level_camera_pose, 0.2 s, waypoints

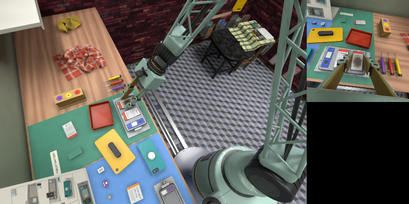R -84 690 357, -55 79 -27, -44 0 90, 45. Camera 750, 7 89 45, 100 -8 0
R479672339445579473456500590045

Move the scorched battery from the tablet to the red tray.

R479672339445579473456500590037
